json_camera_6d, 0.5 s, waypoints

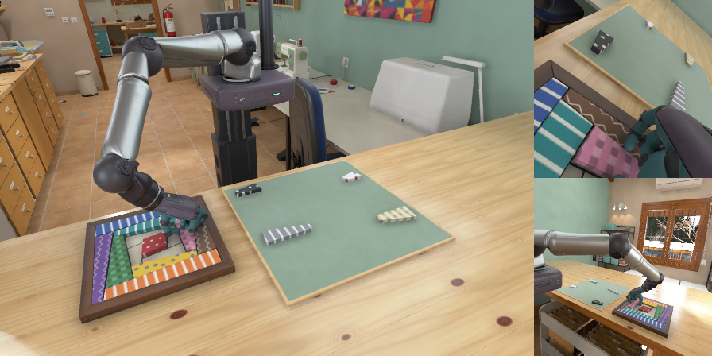R -197 134 792, 2 84 54, 92 -22 31, 17, tips 17 24 107, 17 68 108, 6 45 63, -10 42 56, -22 41 51. Base. Camera 536, -3 -86 -51
{"arm": {"position": [-0.197, 0.134, 0.792], "rotation": [-0.380, -0.488, 0.786, 0.925, -0.221, 0.310], "gripper": 0.017, "thumb": [0.017, 0.024, 0.107], "index": [0.017, 0.068, 0.108], "middle": [0.006, 0.045, 0.063], "ring": [-0.010, 0.042, 0.056], "little": [-0.022, 0.041, 0.051]}, "base": [0.000, 0.000, 0.000]}

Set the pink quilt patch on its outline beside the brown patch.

{"arm": {"position": [-0.195, 0.133, 0.793], "rotation": [-0.379, -0.473, 0.795, 0.925, -0.222, 0.309], "gripper": 0.017, "thumb": [0.017, 0.023, 0.107], "index": [0.017, 0.069, 0.109], "middle": [0.006, 0.045, 0.063], "ring": [-0.010, 0.043, 0.056], "little": [-0.021, 0.041, 0.051]}, "base": [0.000, 0.000, 0.000]}
